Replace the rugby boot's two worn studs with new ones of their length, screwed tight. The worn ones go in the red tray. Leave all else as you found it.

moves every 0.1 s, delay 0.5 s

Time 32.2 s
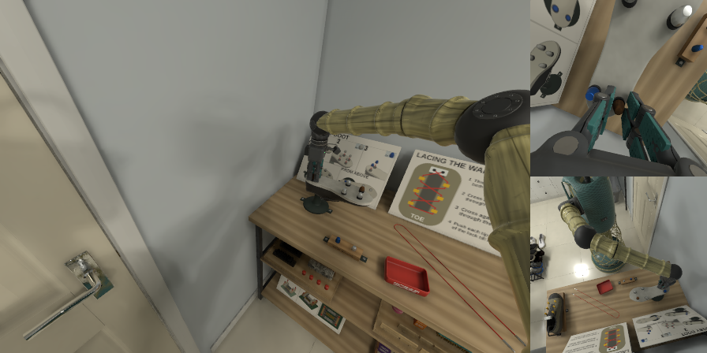C535 R551627434500600500447500415022e593533327

R500500500500556500500
R499500500500556500500e479490500
R499499500501556500500
R500499499501557500500
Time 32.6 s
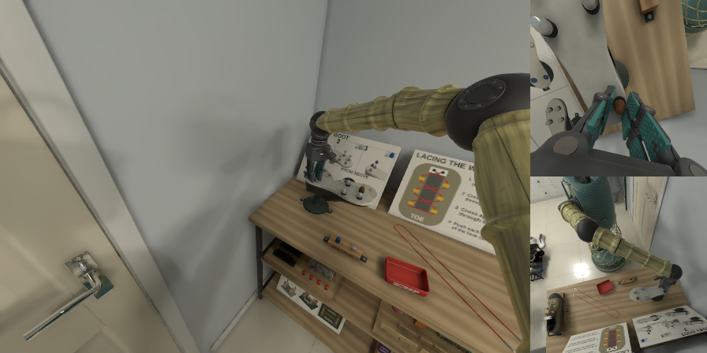C535 R551628434500600500402500481022e586528327

R500499499501557500500e475491500
R500500500501554500478
R500500500500534500500
R500499500500512500500
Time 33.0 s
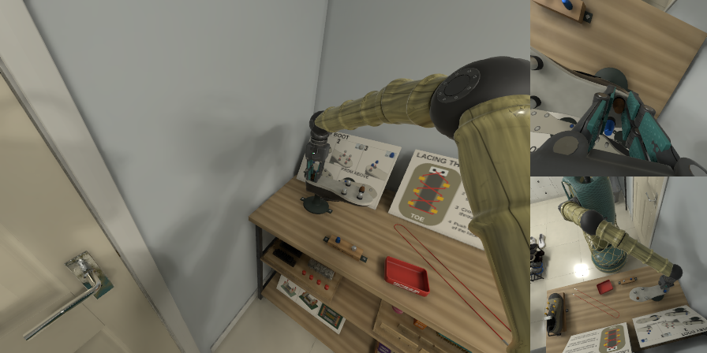C535 R551628434500600500421500562022e578523327

hold
R500499499500496499500
R500500499500475499500
R500500499499452500500e525507501
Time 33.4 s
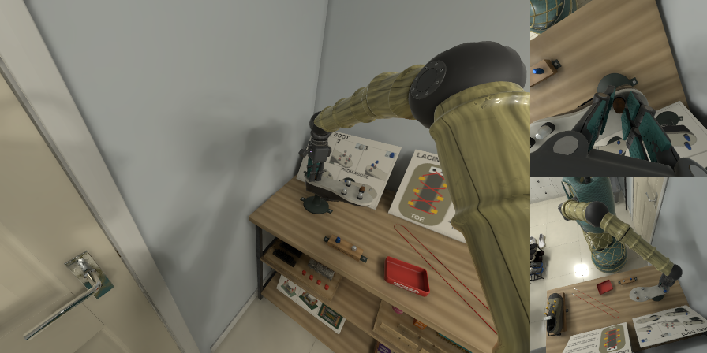C535 R551628434500600500489500599019e567519326

R501500499499443500500
R501500499499443500500
R500500500499443500500e525513502
R500500500498443500500
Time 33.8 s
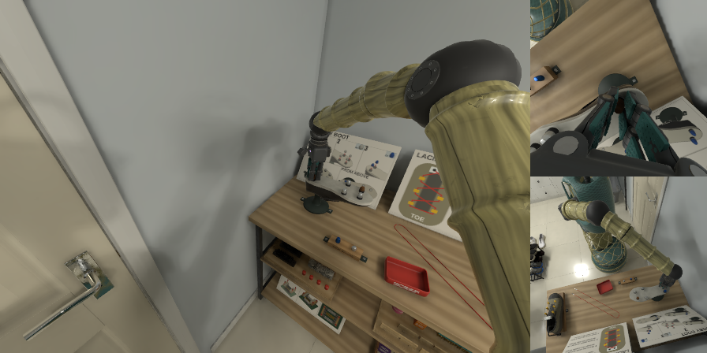C535 R551628434500600500487500599013e565518326

R501500500499443500500
R501500499499443499500e521514501
R501500500499444499500
R501500500499445500500
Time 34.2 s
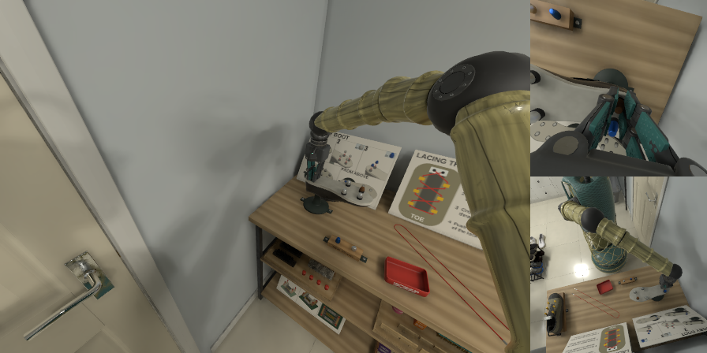C535 R551628434500600501418500558013e576521326

R501500500499447500500e517514501
R501500500499447499500
R501500500499446500500e515514501
R501500500499446500500e518520502
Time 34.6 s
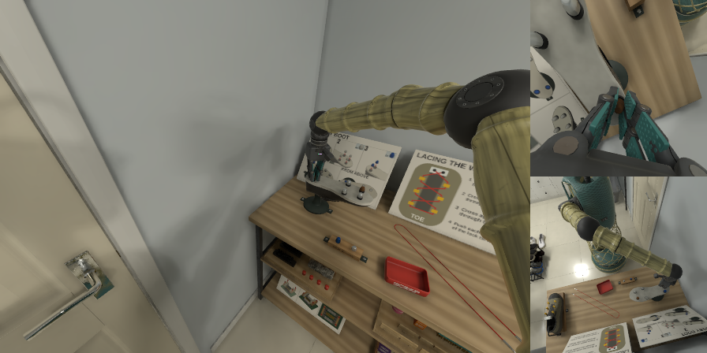C535 R551627434500600500403500475013e585526327

R501500500499446499500
R501500500499446499500e512517502
R501500500499447500500
R501500500499447500500
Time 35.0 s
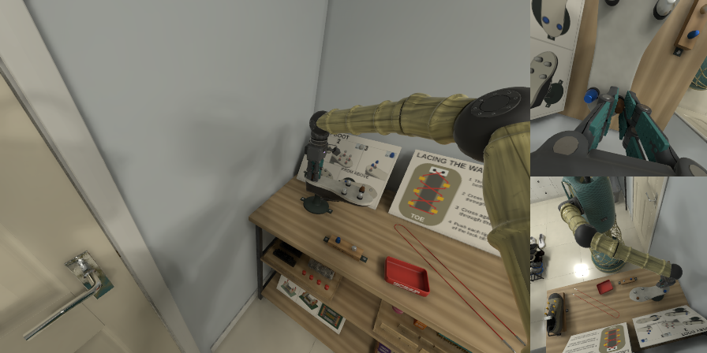C535 R551627434500600500452500412013e592532327

R501500500499447499500e507512501
R501499500499448499500
R501499500499449500500e507512501
R500498499499449500500e512523502
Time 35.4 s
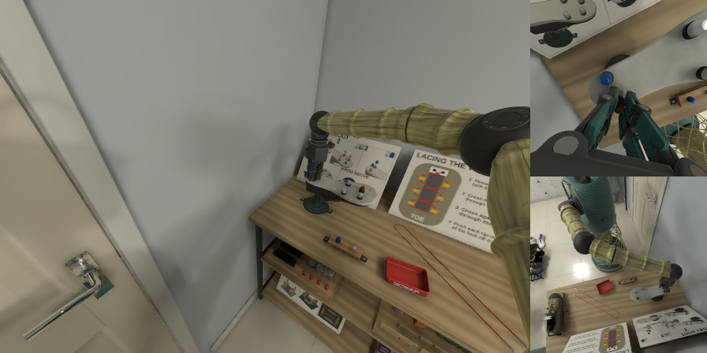C535 R551627434500600500531500405013e599540328

R500496499499448499500e517542505
R500495499499452500500e516545504
R500499500499470500500e508529502
hold
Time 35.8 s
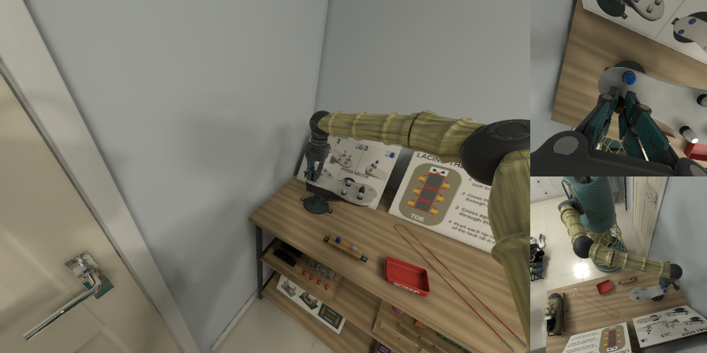C535 R551627434500600501589501455013e603545328

hold
R499499499500500500500
hold
R500499500
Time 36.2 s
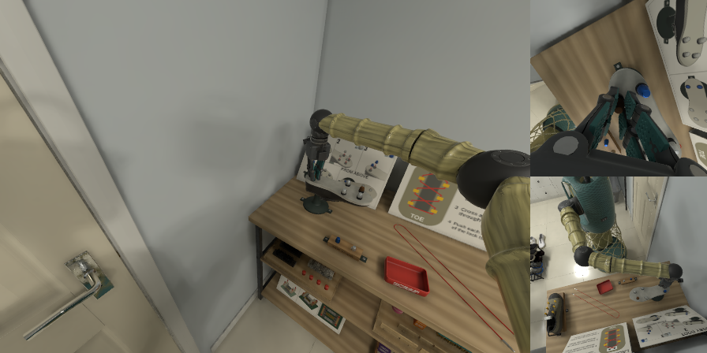C535 R551626434500600500597500525013e609559329

R499492500
R501485497501501499500
R511481484503505497500
R522483470506510495500e537480475
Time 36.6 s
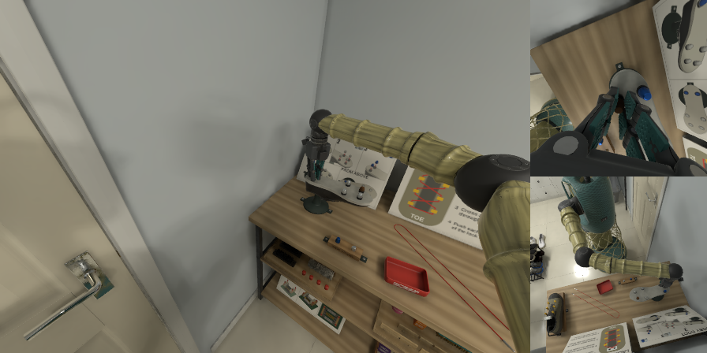C535 R552626434500600500596500529013e609562330

R529488461508513494500e545480468
R532496456509514493500e545481465
R532500456509515493500e542481463
R532500455510515494500e540484462
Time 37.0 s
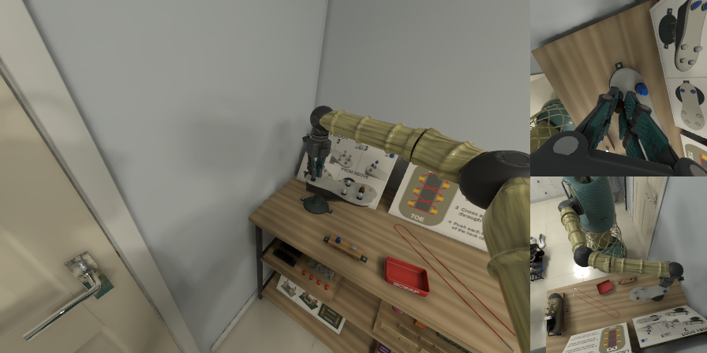C535 R552622433501600501596498527013e610559329

R533500455510515494500e538488461
R533501455510515494500e534490462
R533504456511514495500e532492461
R532507456512514495500e531495461
